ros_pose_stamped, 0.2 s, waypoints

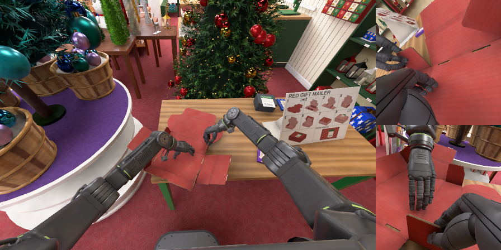R 546 -134 60, -40 15 -90, 41 91 -3, 0, tips 13 33 105, 17 42 106, 3 44 105, -11 43 104, -24 42 92. L 501 0 13, 1 -2 -100, -16 99 -2, 81, tips 12 8 103, 18 -89 104, 3 -90 105, -11 -90 102, -23 -88 86. Base. Head -3 49. Camera 132 -5 687, 66 -3 -75, -5 -100 0
right_pose: {position: {x: 0.5464, y: -0.1341, z: 0.0604}, orientation: {x: -0.208, y: -0.953, z: -0.033, w: 0.216}}
right_gripper: {position: 0.0000}
right_thumb: {thumb_x: 0.0127, thumb_y: 0.0325, thumb_z: 0.1046}
right_index: {index_x: 0.0168, index_y: 0.0424, index_z: 0.1055}
right_middle: {middle_x: 0.0032, middle_y: 0.0436, middle_z: 0.1046}
right_ring: {ring_x: -0.0109, ring_y: 0.0432, ring_z: 0.1035}
right_little: {little_x: -0.0237, little_y: 0.0424, little_z: 0.0917}
left_pose: {position: {x: 0.5010, y: -0.0002, z: 0.0131}, orientation: {x: -0.079, y: 0.997, z: -0.012, w: 0.004}}
left_gripper: {position: 0.0806}
left_thumb: {thumb_x: 0.0125, thumb_y: 0.0083, thumb_z: 0.1032}
left_index: {index_x: 0.0181, index_y: -0.0890, index_z: 0.1039}
left_middle: {middle_x: 0.0034, middle_y: -0.0902, middle_z: 0.1048}
left_ring: {ring_x: -0.0106, ring_y: -0.0900, ring_z: 0.1023}
left_little: {little_x: -0.0233, little_y: -0.0879, little_z: 0.0857}
base: {forward: 0.0000, left: 0.0000, turn_left: 0.000}
head: {pan: -0.048, tilt: 0.850}

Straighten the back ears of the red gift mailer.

right_pose: {position: {x: 0.5466, y: -0.1339, z: 0.0601}, orientation: {x: -0.206, y: -0.953, z: -0.031, w: 0.219}}
right_thumb: {thumb_x: 0.0197, thumb_y: 0.0725, thumb_z: 0.0756}
right_index: {index_x: 0.0152, index_y: 0.0200, index_z: 0.0913}
right_middle: {middle_x: 0.0045, middle_y: 0.0344, middle_z: 0.0985}
right_ring: {ring_x: -0.0089, ring_y: 0.0342, ring_z: 0.0985}
right_little: {little_x: -0.0232, little_y: 0.0408, little_z: 0.0914}
left_pose: {position: {x: 0.5002, y: -0.0003, z: 0.0107}, orientation: {x: -0.079, y: 0.997, z: -0.017, w: 0.004}}
left_thumb: {thumb_x: 0.0122, thumb_y: 0.0051, thumb_z: 0.1032}
left_index: {index_x: 0.0193, index_y: -0.0901, index_z: 0.1041}
left_ring: {ring_x: -0.0105, ring_y: -0.0899, ring_z: 0.1023}
left_little: {little_x: -0.0232, little_y: -0.0880, little_z: 0.0857}
base: {forward: 0.0000, left: -0.0002, turn_left: 0.000}
